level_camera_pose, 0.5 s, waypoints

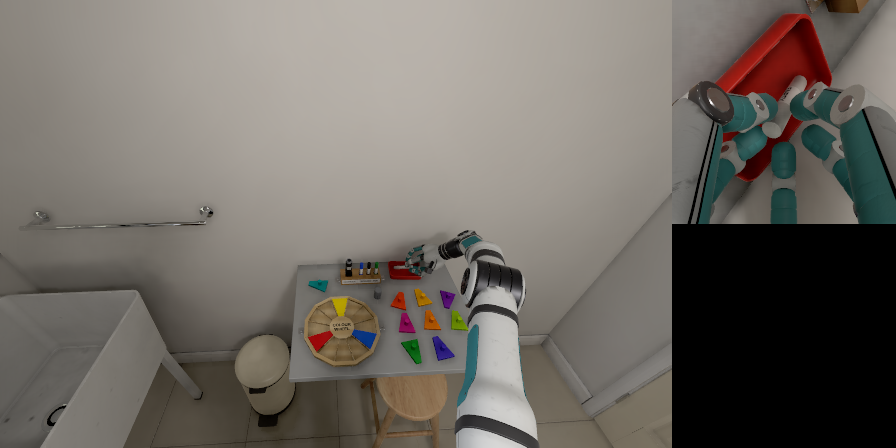R 306 813 778, -58 75 31, 6 -34 94, 26, tips 0 -21 146, 20 -7 147, 12 17 147, -12 17 147, -20 -6 147. Base. Camera 1651, 0 61 79, 100 0 0
R576703444442575531506466594026t500500500i500500500m500500500r500500500l500500500 B500500500

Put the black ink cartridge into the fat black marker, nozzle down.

R572687438452584526503472596025i500500499
